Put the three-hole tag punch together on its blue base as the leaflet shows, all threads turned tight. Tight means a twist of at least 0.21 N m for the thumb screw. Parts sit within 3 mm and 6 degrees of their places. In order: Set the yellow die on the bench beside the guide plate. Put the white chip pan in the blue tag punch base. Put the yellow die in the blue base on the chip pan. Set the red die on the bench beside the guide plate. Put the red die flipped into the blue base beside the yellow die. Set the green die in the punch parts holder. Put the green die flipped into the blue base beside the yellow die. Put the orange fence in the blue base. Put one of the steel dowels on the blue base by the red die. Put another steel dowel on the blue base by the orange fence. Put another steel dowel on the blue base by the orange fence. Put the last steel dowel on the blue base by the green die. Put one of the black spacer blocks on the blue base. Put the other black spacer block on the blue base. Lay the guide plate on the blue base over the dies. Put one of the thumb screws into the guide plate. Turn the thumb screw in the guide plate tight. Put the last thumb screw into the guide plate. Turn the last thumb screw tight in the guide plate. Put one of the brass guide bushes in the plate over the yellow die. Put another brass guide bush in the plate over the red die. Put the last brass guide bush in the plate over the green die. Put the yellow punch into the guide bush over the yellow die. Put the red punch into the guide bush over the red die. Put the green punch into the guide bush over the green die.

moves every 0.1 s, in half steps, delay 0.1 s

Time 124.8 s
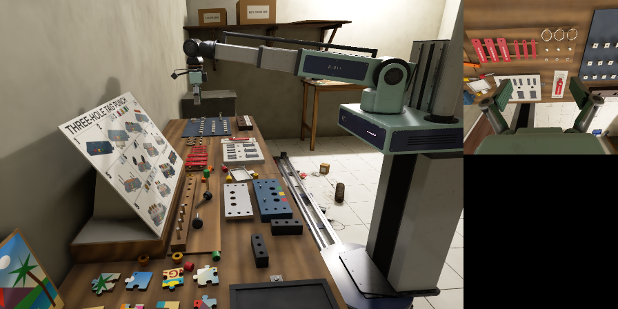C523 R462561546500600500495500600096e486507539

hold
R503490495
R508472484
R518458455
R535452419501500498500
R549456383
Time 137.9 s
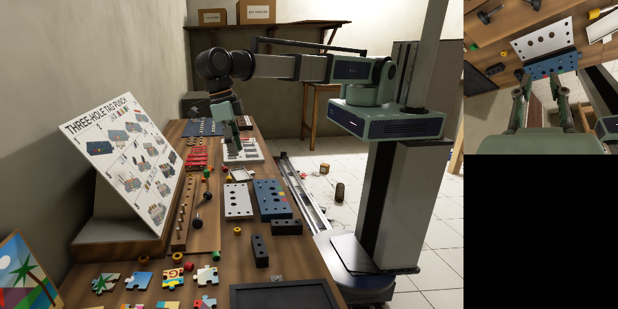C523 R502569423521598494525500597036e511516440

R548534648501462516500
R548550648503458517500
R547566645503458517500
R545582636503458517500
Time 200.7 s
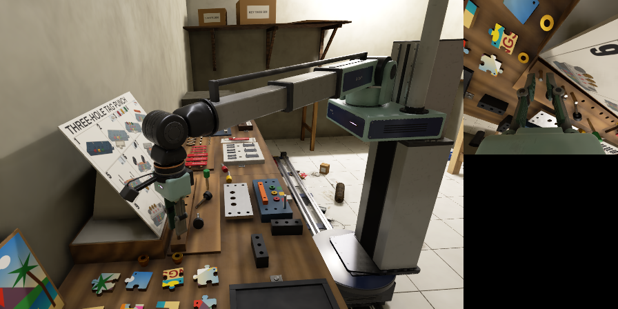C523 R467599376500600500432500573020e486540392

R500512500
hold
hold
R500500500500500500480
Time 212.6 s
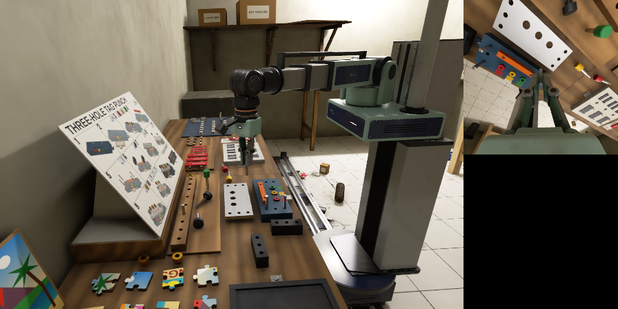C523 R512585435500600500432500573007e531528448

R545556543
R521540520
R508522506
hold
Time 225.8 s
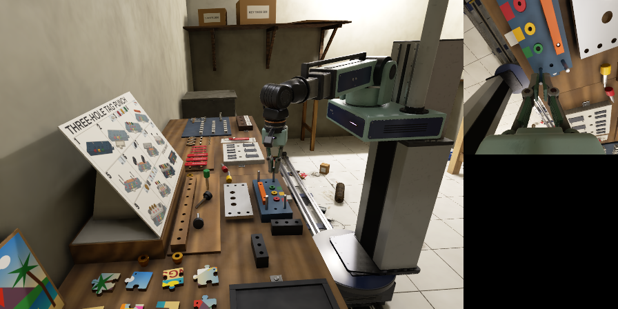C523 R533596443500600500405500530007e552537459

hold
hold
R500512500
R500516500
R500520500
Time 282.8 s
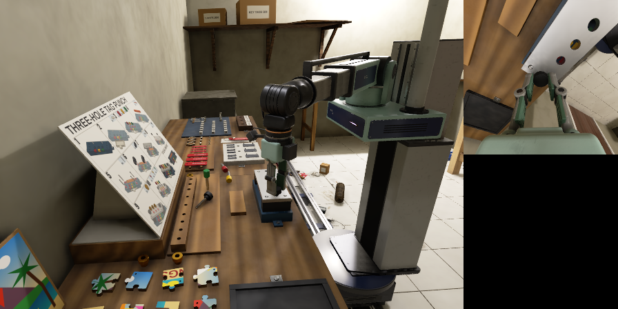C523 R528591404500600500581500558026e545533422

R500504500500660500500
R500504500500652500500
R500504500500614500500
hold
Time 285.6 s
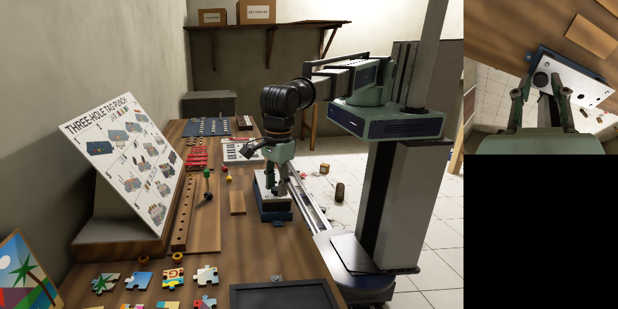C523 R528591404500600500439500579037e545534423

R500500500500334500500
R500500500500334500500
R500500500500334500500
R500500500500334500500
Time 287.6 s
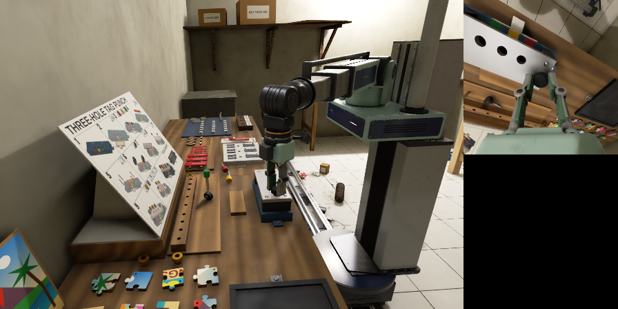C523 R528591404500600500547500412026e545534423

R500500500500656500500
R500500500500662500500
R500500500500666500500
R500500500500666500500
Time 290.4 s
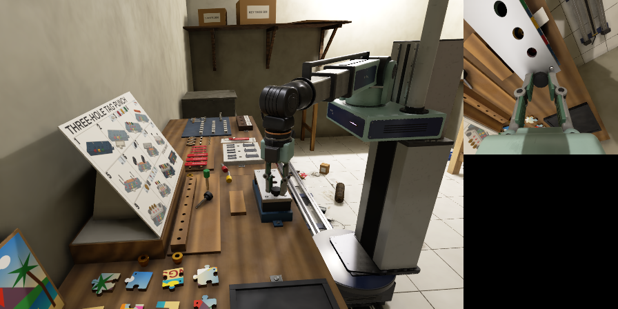C523 R528591404500600500587500451026e545534422

hold
R500500500500500500511
hold
hold
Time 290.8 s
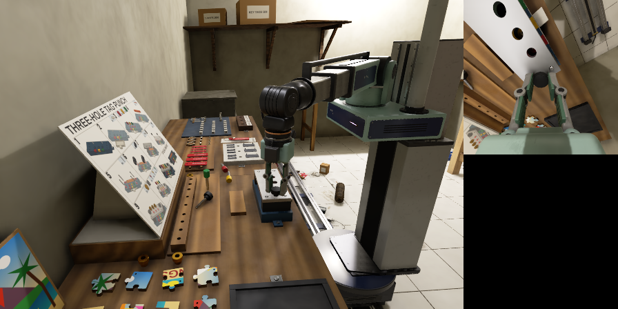C523 R528591404500600500587500451030e545534423

hold
R500500500500492500500
R500500500500450500500
R500500500500402500500
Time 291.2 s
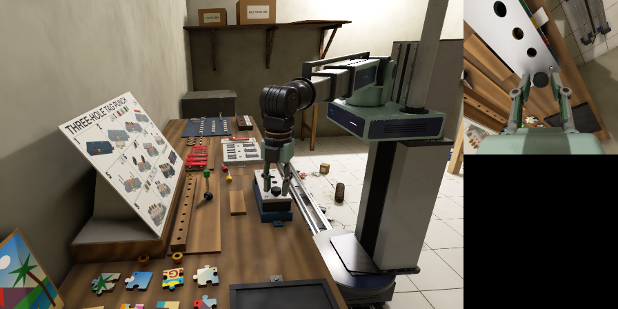C523 R528591404500600500588500452037e545534423

R500500500500362500500
R500500500500344500500
R500500500500336500500
R500500500500334500500
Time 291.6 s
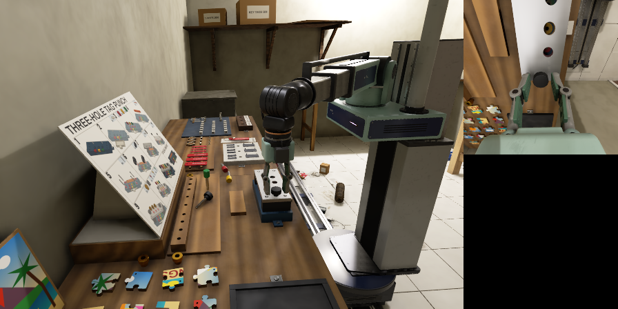C523 R528591404500600500598500520037e545534422

R500500500500334500500
R500500500500334500500
R500500500500334500500
R500500500500334500500
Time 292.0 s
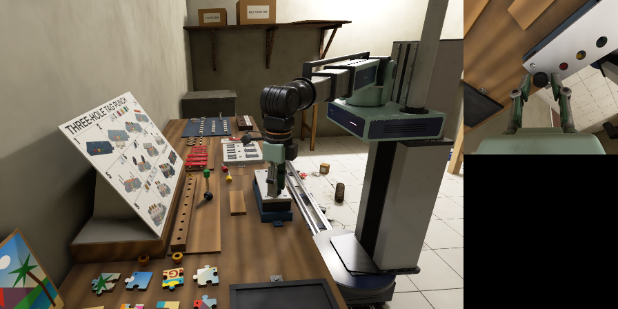C523 R528591404500600500545500589037e545534422

R500500500500334500500
R500500500500334500500
R500500500500332500500
R500500500500332500500
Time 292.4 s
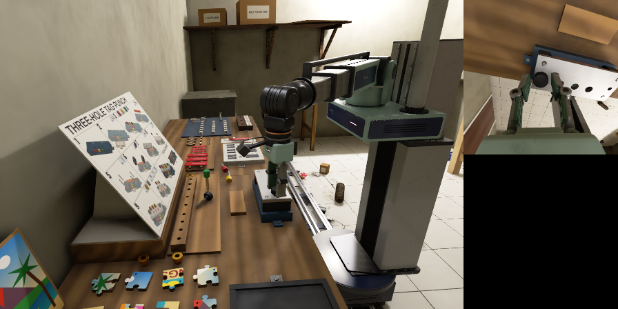C523 R528591404500600500459500591037e545534423

R500500500500332500500
R500500500500334500500
R500500500500334500500
R500500500500334500500
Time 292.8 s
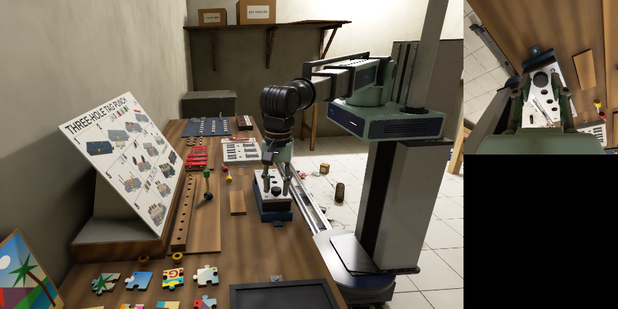C523 R528591404500600500403500524037e545534423

R500500500500334500500
R500500500502334501500
R500500500500334500500
R500500500500332500500
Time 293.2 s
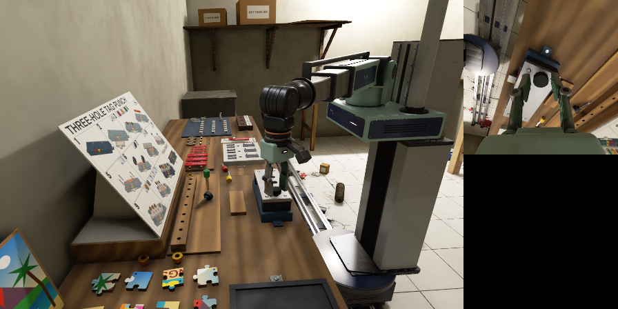C523 R528591404500600500421500439037e545534423

R500500500500332500500
R500500500500332500500
R500500500500334500500
R500500500500342500479
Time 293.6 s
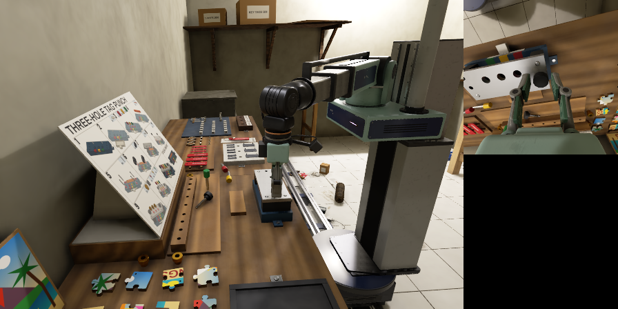C523 R528591404500600500499500400037e545534423

R500500500500384500500
R500500500500432500500
hold
R500500500500498500500
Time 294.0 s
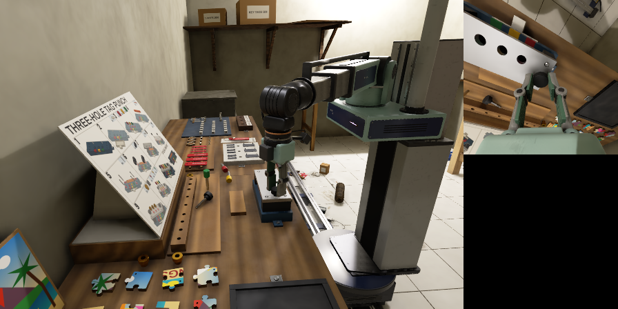C523 R528591404500600500556500417026e545534422

R500500500500548500500
R500500500500598500500
R500500500500638500500
R500500500500656500500
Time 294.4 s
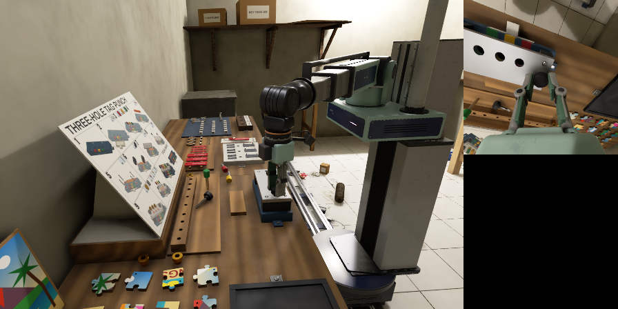C523 R528591404500600500531500405026e545534422

R500500500500662500500
R500500500500666500500
R500500500500666500500
R500500500500668500500
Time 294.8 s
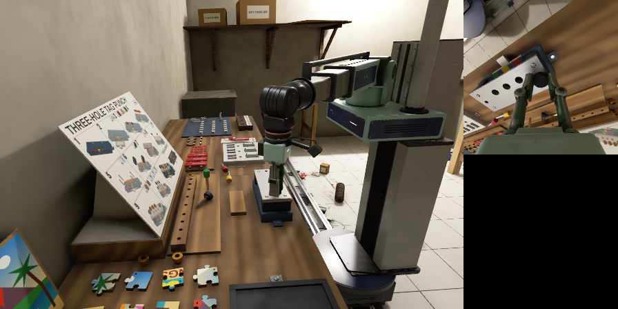C523 R528591404500600500447500415026e545534423

R500500500500666500500
R500500500500666500500
R500500500500666500500
R500500500500668500500
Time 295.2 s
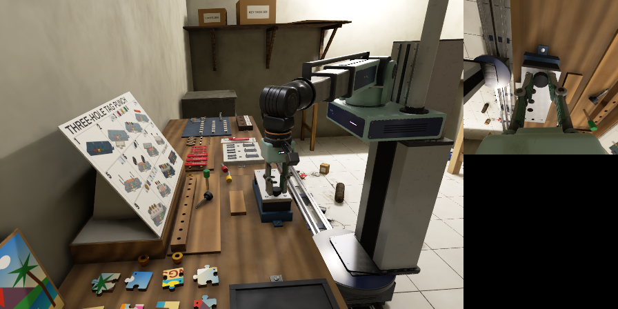C523 R528592404500600500401500488026e545534423

R500500500500668500500
R500500500500668500500
R500500500500666500500
R500500500500666500500
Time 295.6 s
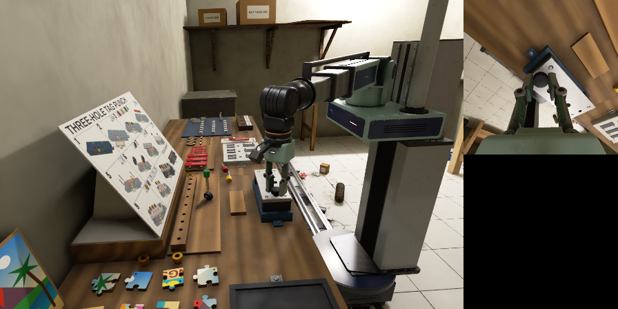C523 R528592404500600500429500571026e545534423

R500500500500666500500
R500500500500668500500
R500500500500668500500
R500500500500668500500
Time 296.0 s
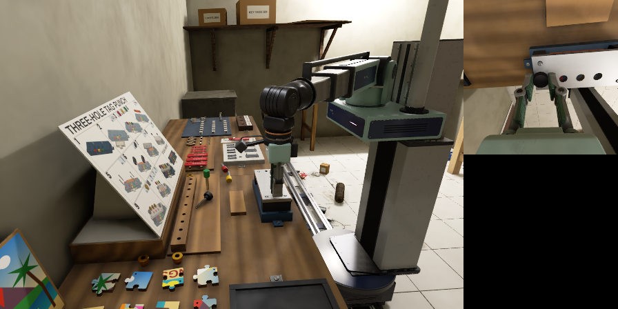C523 R528592404500600500511500599026e545534423

R500500500500666500500
R500500500500666500500
R500500500500666500500
R500500500500668500500
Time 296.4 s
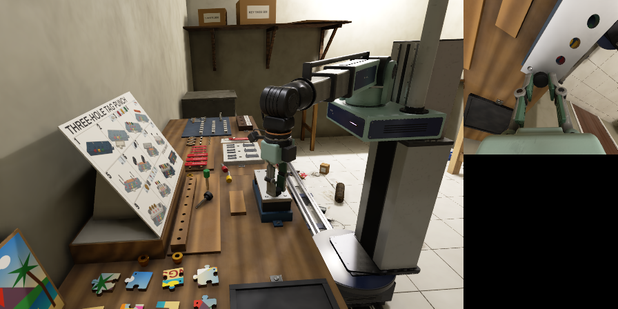C523 R528592404500600500585500553026e545534423

R500500500500668500500
R500500500500660500500
R500500500500616500500
R500500500500568500500
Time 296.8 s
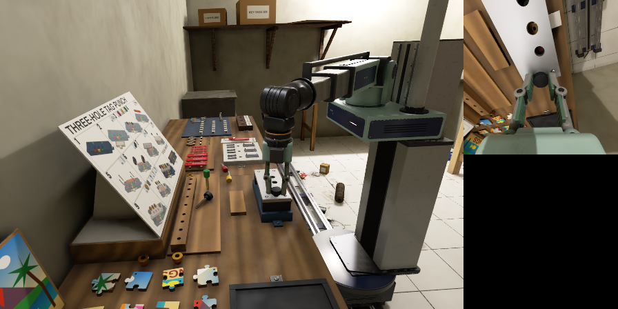C523 R528592404500600500595500469026e545534422

hold
hold
hold
hold
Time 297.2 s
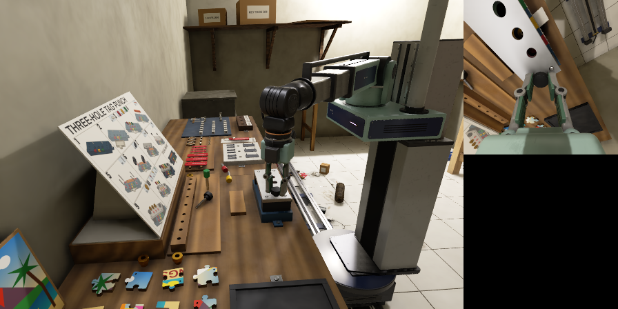C523 R528592404500600500587500451026e545534422

R500500500500500500511
hold
hold
hold
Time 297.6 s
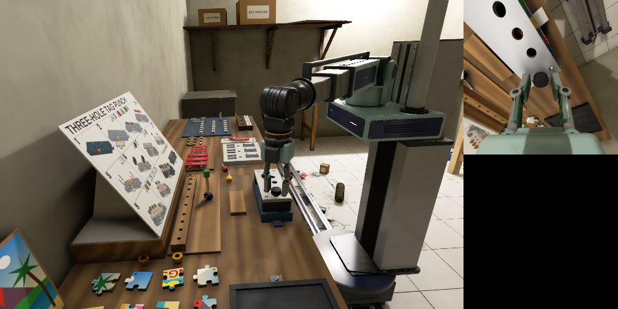C523 R528592404500600500587500450038e545534422

R500500500500492500500
R500500500500450500500
R500500500500402500500
R500500500500362500500
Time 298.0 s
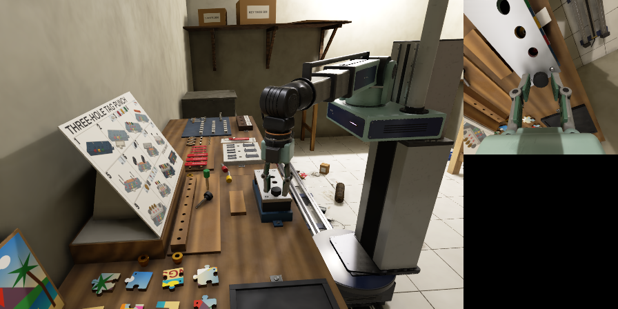C523 R528592404500600500592500461037e545534422

R500500500500344500500
R500500500500336500500
R500500500500334500500
R500500500500334500500
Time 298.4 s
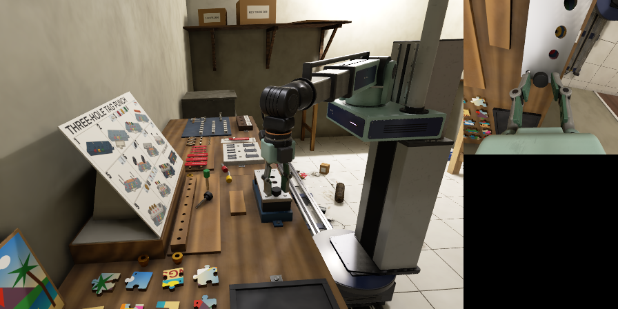C523 R528592404500600500591500541037e545534422

R500500500500334500500
R500500500500334500500
R500500500500334500500
R500500500500334500500
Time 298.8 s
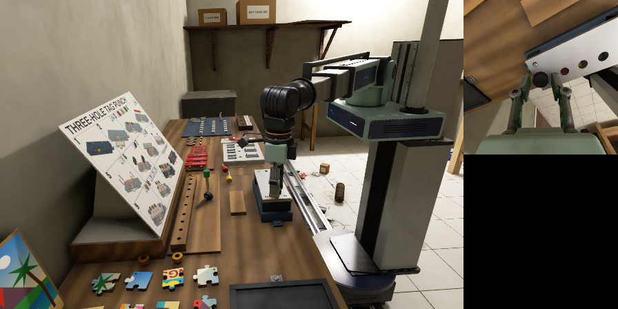C523 R528592404500600500525500597037e545534423

R500500500500334500500
R500500500500332500500
R500500500502332501500
R500500500502332501500
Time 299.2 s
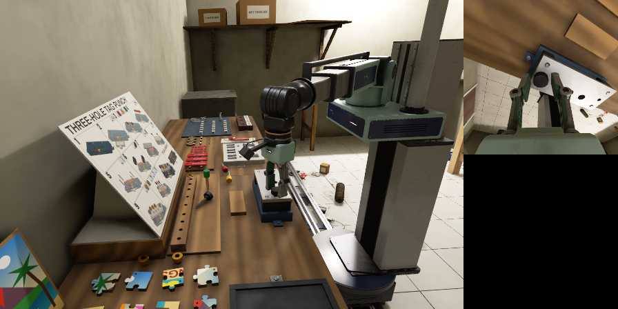C523 R528592404500600500439500580037e545534423

R500500500502334501500
R500500500500334500500
R500500500500334500500
R500500500500334500500
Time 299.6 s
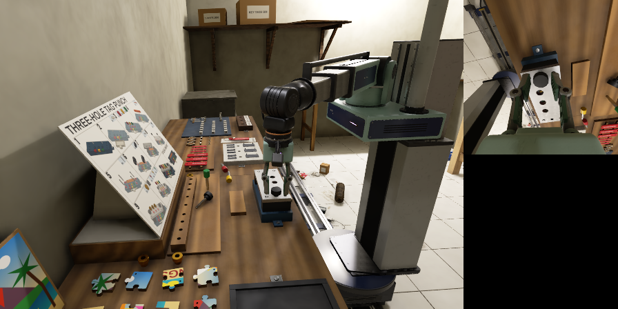C523 R528592404500600500400500502037e545534423

R500500500500334500500
R500500500500332500500
R500500500500332500500
R500500500500332500500
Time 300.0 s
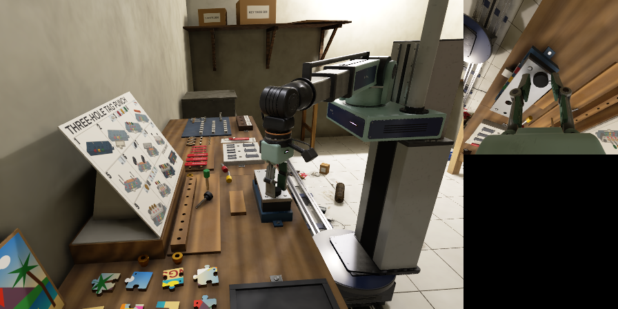C523 R528592404500600500436500423037e545534423

R500500500500334500500
R500500500500334500500
R500500500500342500479
R500500500500384500500
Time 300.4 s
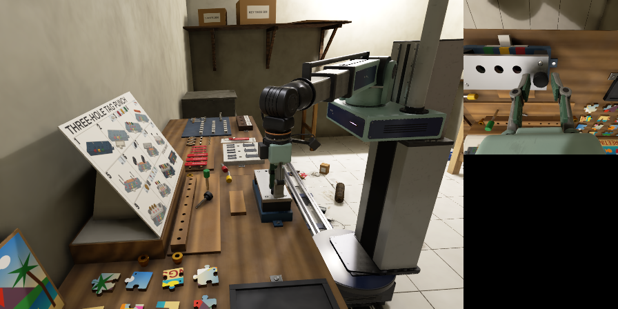C523 R528592404500600500521500402037e545534423

R500500500500432500500
hold
R500500500500498500500
R500500500500546500500
